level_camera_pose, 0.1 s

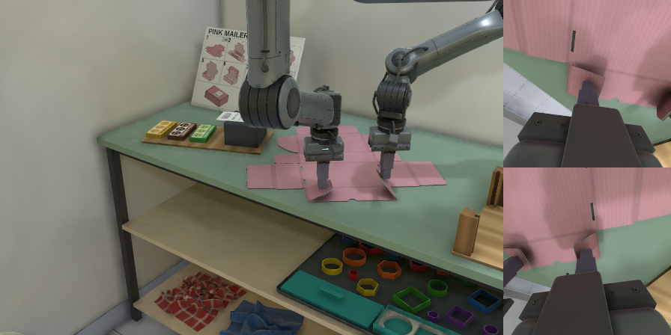R 336 624 1232, 0 100 3, 100 0 2, 0. L 172 649 1228, 0 100 0, 100 0 3, 0. Base. Camera 686, -1 44 90, 100 2 0
R584656558500600503600500502000 L543662557500600500600500503000 B500500500

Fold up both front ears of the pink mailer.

R586648556499598517600500502036 L541655556500600504600500502036
